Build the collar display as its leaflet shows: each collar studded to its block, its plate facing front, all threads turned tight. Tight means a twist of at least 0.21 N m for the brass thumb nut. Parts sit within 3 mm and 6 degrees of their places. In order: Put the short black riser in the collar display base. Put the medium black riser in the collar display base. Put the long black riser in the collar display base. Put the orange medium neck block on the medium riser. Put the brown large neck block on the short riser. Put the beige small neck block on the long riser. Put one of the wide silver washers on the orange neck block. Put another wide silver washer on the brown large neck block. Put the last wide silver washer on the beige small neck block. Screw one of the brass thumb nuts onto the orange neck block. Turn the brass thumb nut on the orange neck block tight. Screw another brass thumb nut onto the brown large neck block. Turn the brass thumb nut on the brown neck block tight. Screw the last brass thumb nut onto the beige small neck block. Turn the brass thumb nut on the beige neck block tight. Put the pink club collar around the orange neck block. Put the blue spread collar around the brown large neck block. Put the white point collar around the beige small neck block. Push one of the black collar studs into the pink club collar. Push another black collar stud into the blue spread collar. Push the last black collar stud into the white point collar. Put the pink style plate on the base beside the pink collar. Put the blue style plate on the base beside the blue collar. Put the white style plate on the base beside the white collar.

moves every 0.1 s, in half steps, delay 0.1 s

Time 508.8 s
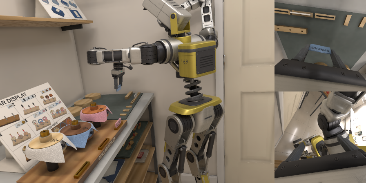C514 R581514596559564451520430432110e615453612 L459579612487599505467500406071e444517544

Re500500500 L437478424498506500500
L439476423500506500500
L440476425500506500500
L446482433498506500500
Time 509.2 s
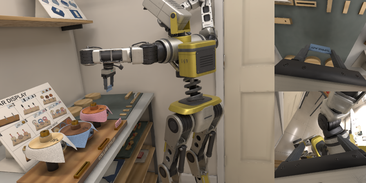C514 R581514596559564451520430432110e615452612 L446574595487599506462500407071e440515524

L461486452
L476492471500502500500
L489496489
hold
